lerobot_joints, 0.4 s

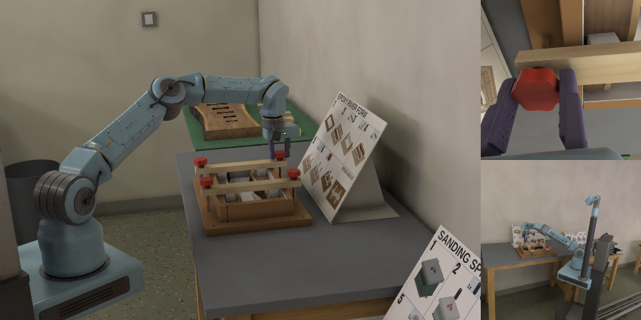R joints -18 64 -53 52 -104 -97 124, 737 -8 110, 0 0 -100, -89 45 0, 36. Torso joints 500. Base. Camera -559 -1313 693, 63 71 -31, 74 -67 -5
{"j1.pos": -17.9, "j2.pos": 64.0, "j3.pos": -52.8, "j4.pos": 52.3, "j5.pos": -103.9, "j6.pos": -97.0, "j7.pos": 124.4, "grip.pos": 50, "t1.pos": 499.6, "forward.pos": 0.0, "left.pos": 0.0, "turn_left.pos": 0.0}

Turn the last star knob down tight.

{"j1.pos": -17.4, "j2.pos": 64.1, "j3.pos": -52.9, "j4.pos": 52.1, "j5.pos": -103.8, "j6.pos": -97.1, "j7.pos": 126.6, "grip.pos": 72, "t1.pos": 499.6, "forward.pos": 0.0, "left.pos": 0.0, "turn_left.pos": 0.0}
